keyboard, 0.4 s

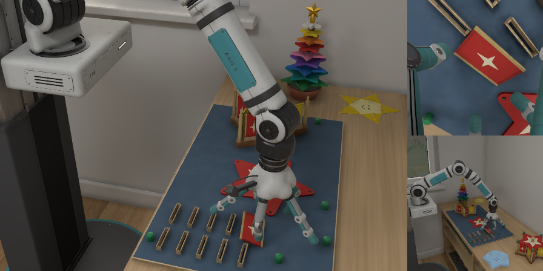R 141 742 808, -1 100 0, 40 0 91, 97, tips 0 -56 146, 112 -36 130, 33 46 146, -33 46 146, -111 -36 131. Base. Camera 1561, 0 54 84, 100 0 0

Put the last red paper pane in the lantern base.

> a29 r8 w4 i2 q14 j3
